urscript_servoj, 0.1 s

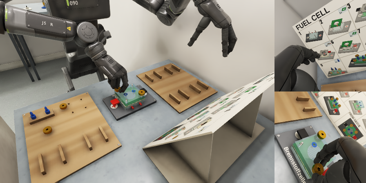R joints 88 32 -110 111 43 -51 70, 445 -33 60, -1 0 -100, 86 50 -1, 18, tips 14 31 124, 24 63 125, 7 65 126, -10 41 58, -21 40 53. L joints 66 23 -37 81 25 -100 44, 618 225 236, 0 -1 -100, -94 -33 0, 96, tips 15 12 123, 21 -106 124, 4 -106 125, -13 -107 122, -28 -105 102. Torso joints 357. Base. Camera 889 -250 446, -63 45 -64, 56 83 3
servoj([1.5307, 0.5499, -1.9244, 1.9330, 0.7580, -0.8968, 1.2140]) # right
rq_move(208) # right
set_thumb([0.014, 0.031, 0.124]) # right
set_index([0.024, 0.063, 0.125]) # right
set_middle([0.007, 0.065, 0.126]) # right
set_ring([-0.010, 0.041, 0.058]) # right
set_little([-0.021, 0.040, 0.053]) # right
servoj([1.1552, 0.4069, -0.6425, 1.4216, 0.4409, -1.7463, 0.7652]) # left
rq_move(0) # left
set_thumb([0.015, 0.012, 0.123]) # left
set_index([0.021, -0.106, 0.124]) # left
set_middle([0.004, -0.106, 0.125]) # left
set_ring([-0.013, -0.107, 0.122]) # left
set_little([-0.028, -0.105, 0.102]) # left
set_torso([0.357])
set_base([0.000, 0.000, 0.0000])

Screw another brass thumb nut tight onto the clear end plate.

servoj([1.4502, 0.4363, -1.8379, 1.9347, 0.6807, -1.3367, 1.6981]) # right
rq_move(249) # right
set_thumb([0.017, 0.045, 0.119]) # right
set_index([0.023, 0.055, 0.123]) # right
set_middle([0.006, 0.055, 0.122]) # right
set_ring([-0.010, 0.042, 0.056]) # right
set_little([-0.021, 0.041, 0.051]) # right
servoj([1.1544, 0.4068, -0.6433, 1.4217, 0.4405, -1.7462, 0.7658]) # left
set_ring([-0.013, -0.106, 0.122]) # left
set_base([0.000, 0.000, -0.0002])
